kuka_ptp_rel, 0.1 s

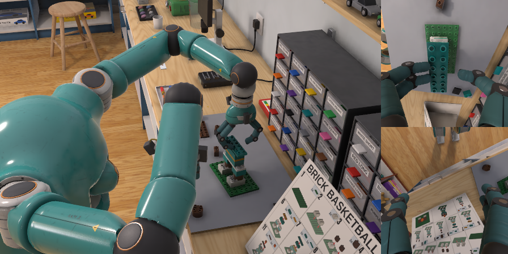R joints 124 63 -60 120 118 -101 6, 366 -102 277, 0 1 -100, 9 100 1, 126, tips 0 -75 146, 12 74 147, -12 74 147. L joints 100 82 -69 108 -81 89 74, 486 283 131, -1 -1 -100, 91 41 -1, 43, tips 0 30 130, 12 -30 130, -12 -30 130. Torso joints 403. Base. Camera 446 -827 955, -8 82 -57, 100 9 -1

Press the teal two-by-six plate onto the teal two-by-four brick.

L: GRIP(45.5)
